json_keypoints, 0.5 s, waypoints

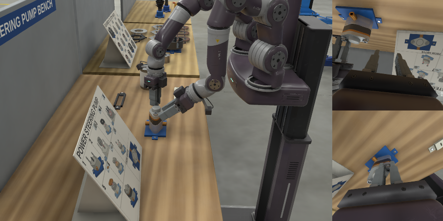R 457 74 106, 0 1 -100, -51 -86 -1, 17. L 414 248 148, 75 -13 -65, 17 99 0, 45. Base. Camera 394 1339 729, 1 -89 -46, -100 -3 2
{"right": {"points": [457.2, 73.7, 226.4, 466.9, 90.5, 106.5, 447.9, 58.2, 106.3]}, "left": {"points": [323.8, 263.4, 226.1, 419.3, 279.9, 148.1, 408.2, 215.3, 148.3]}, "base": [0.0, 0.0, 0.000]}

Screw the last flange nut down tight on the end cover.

{"right": {"points": [453.0, 69.8, 226.4, 462.7, 74.5, 106.4, 444.3, 66.0, 106.3]}, "left": {"points": [323.5, 263.2, 226.2, 419.0, 279.8, 148.2, 407.9, 215.2, 148.3]}, "base": [0.0, 0.8, 0.000]}
